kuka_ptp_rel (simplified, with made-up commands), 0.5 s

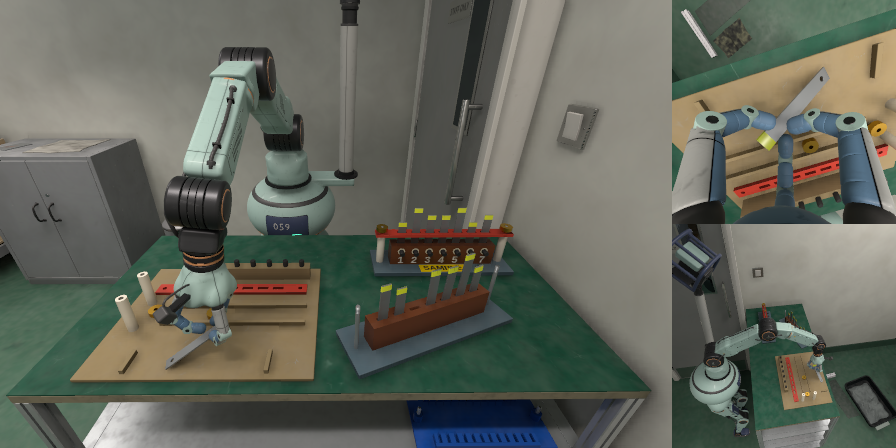R joints 3 50 68 -8 55 138, 634 -70 62, 3 -13 -99, -73 -68 7, 17, tips 0 -19 132, 11 6 130, -15 11 132. Torso joints 313. Base. Camera 1038 148 493, -88 2 -47, 2 100 0

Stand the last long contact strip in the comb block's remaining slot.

PTP_REL {A1 3.03, A2 -0.56, A3 -5.12, A4 0.87, A5 5.25, A6 -4.10}
GRIP(2.2)
SET_middle({middle_x -1.3, middle_y -1.8, middle_z 0.1})
